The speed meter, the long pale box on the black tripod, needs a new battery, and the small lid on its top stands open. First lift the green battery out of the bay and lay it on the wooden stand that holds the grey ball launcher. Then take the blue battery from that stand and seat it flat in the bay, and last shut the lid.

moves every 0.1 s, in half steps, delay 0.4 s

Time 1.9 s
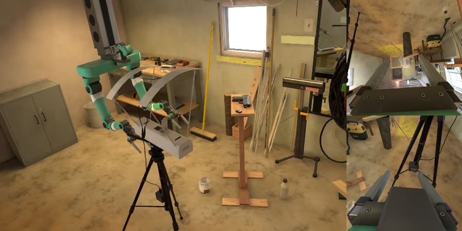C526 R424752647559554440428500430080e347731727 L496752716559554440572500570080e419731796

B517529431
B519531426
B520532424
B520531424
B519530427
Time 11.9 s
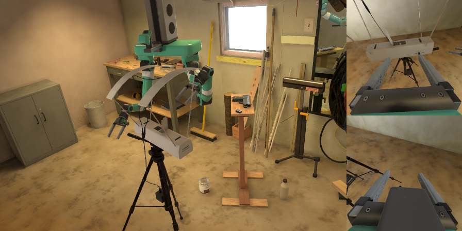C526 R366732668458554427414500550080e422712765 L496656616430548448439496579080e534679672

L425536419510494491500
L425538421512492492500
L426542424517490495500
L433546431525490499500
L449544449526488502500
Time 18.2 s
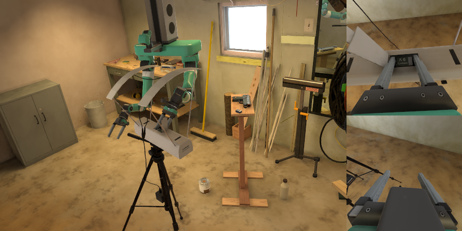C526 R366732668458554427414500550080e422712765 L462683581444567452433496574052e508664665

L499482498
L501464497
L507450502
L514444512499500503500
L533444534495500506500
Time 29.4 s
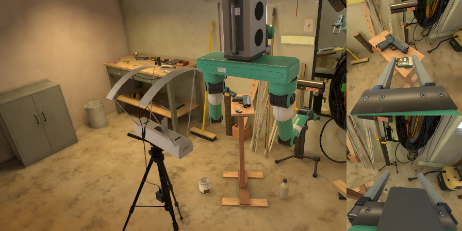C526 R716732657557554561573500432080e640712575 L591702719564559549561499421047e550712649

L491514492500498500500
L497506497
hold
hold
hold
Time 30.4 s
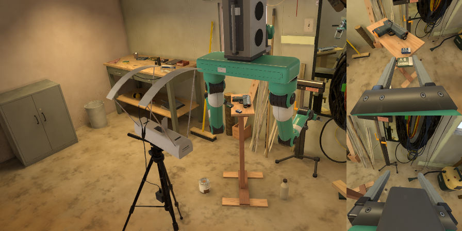C526 R716732657557554561573500432080e640712575 L585714712562559552565500424047e549715634

L554524601497500505500
L556526600497500505500
L552530595497500505500
L545538578
L532546557
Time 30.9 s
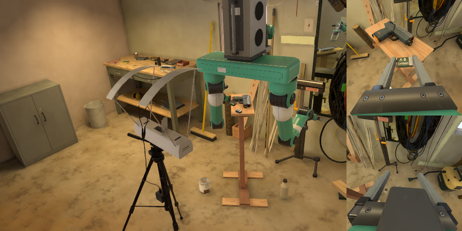C526 R716732657558554562573500432080e639712575 L596719731560562550564499423047e552712650

L521550533
L512548517501500502500
L504534507
hold
L500504500
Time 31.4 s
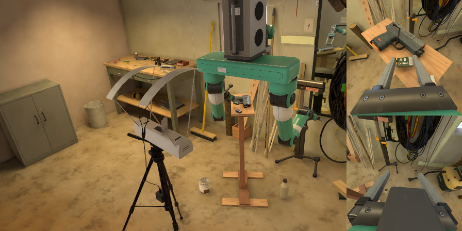C526 R716732657558554561573500432080e639712575 L605728747559564549564500423047e557706661

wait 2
L500502500
L500506500
L500510500
L500512500
L500512500
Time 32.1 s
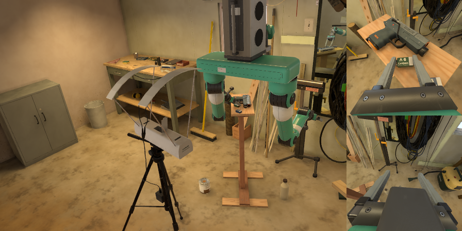C526 R716732657557554561573500432080e640712575 L606732748559564549564500423047e557707661

L500512500
L500512500
L500514500
L500500500
L499500498
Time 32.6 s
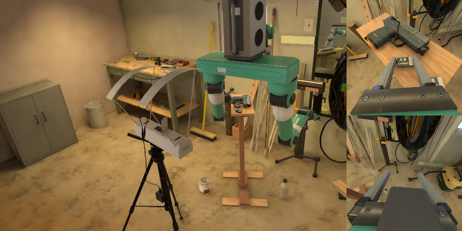C526 R716732657557554561573500432080e640712575 L606734748559564549564500423047e557707660

L499500498498500501490
hold
hold
hold
L500500500500500500512
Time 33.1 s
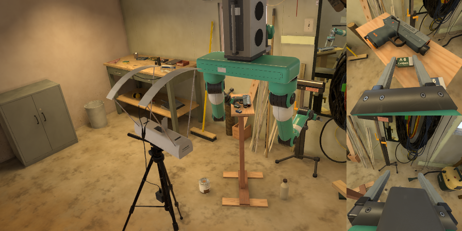C526 R716732657557554561573500432080e639712575 L606735748559564549564500423047e557707660

hold
hold
hold
L500496500
L499482498
L499464496
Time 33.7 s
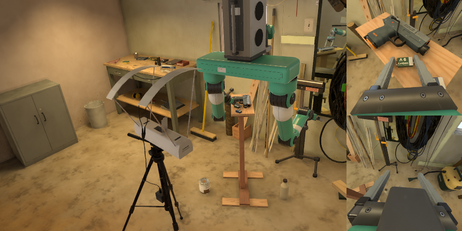C526 R716732657557554561573500432080e640712575 L606735748559564549564500423059e557707660

L496456480
L493458458500500500506
L490474428
L488488407
L489500405498500501500
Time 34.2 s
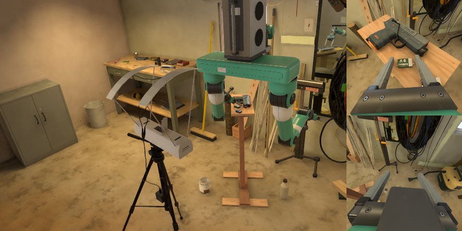C526 R716732657557554562573500432080e640712575 L606729746559564549564500423059e557707660

L491504417
L493508444
L496514468
L498514486
L501510496
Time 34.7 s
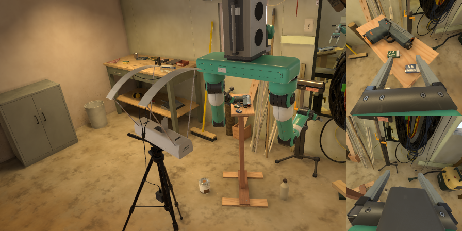C526 R716732657557554561573500432080e640712575 L603726728558564549564500424065e554713646

L499506498
hold
hold
hold
L506508505
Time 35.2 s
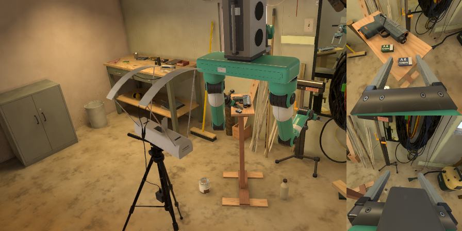C526 R716732657557554561573500432080e640712575 L603729725559565549564500423065e553714642

L511518507
L511522507
L508522506502502499500
L505520503
L503518501
L500512500
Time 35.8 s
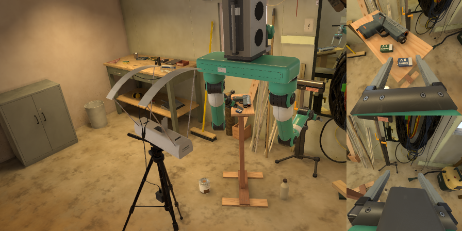C526 R716732657558554561573500432080e639712575 L604731726559565549564500423065e554714642

L500506500
hold
L499500498500500500474
hold
L500500500
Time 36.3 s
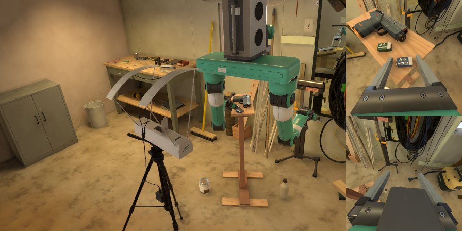C526 R716732657557554561573500432080e640712575 L605735726559564549563500423065e554714641

hold
hold
hold
L500498500
L500486500498500501490
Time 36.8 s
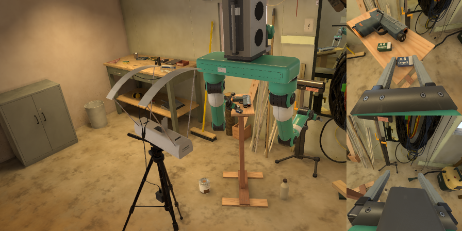C526 R716732657557554561573500432080e640712575 L605735726559564549563500423047e553714641

L499466498500500500500
L496436501501500497495
L494412502503502497500
L493392511503506495494
L495386516502508493500
L494380523503510491500
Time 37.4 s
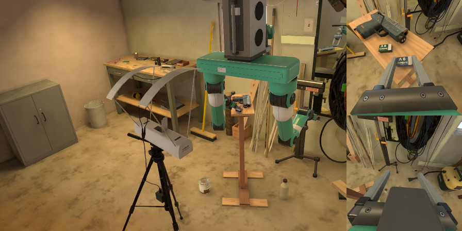C526 R716732657557554561573500432080e640712575 L604729726559564549563500423044e554714642

L495380525503510491500
L495380525504512492500
L495382525504512492500
L495382525504510492500
L495380525501510491500
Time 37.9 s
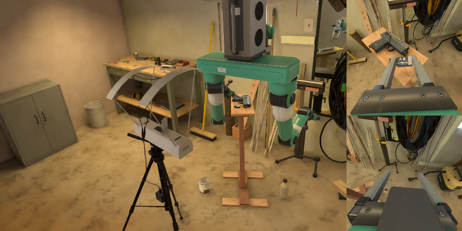C526 R716732657557554562573500432080e640712575 L603701730566559547558499419044e555708658

L495380525501510491500
L495384525503510491500
L496402520504510492500
L498426515
L499458509501504497500
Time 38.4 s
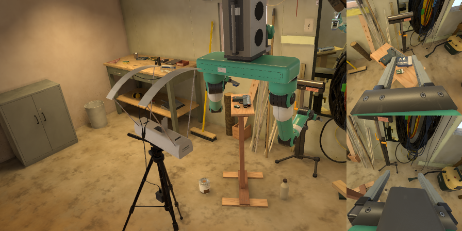C526 R716732657557554562573500432080e639712575 L602676735573554542552497415044e553693679

hold
L500496500
hold
hold
hold
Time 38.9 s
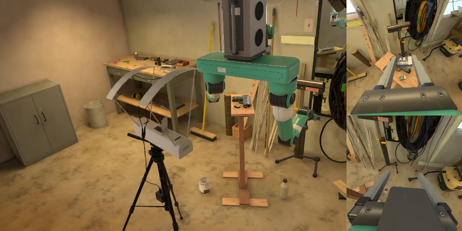C526 R716732657557554561573500432080e640712575 L601661738577551539547497412044e552683688

B499504496
B498511488
B497519479
B496527470
B495535462
B494542455
B494548448
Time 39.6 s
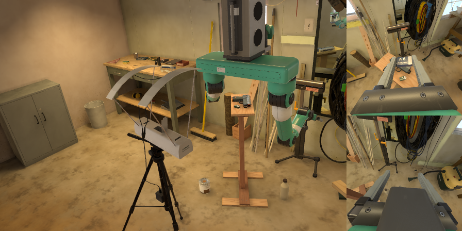C526 R714732655559554560571500429080e635712576 L603661740578551537545497411044e551683692

B494554442
B493559436
B492563431
B492566427
B493569425
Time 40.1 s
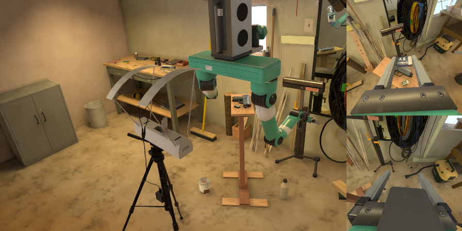C526 R706732647568554550559500420080e614712582 L609661748583551525530497405044e551683711

B493571423
B493572422
B493571422
B493570424
L500500500 B492568426
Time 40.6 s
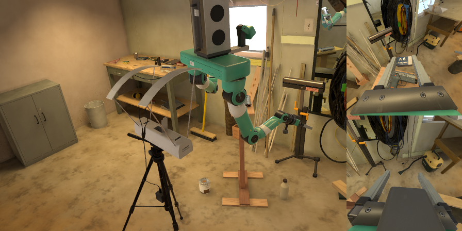C526 R690732636578554530536500407080e583712598 L622661759586551502504497400044e557683739

B492566428
B493562432
B494557438
B494551444
B494546450
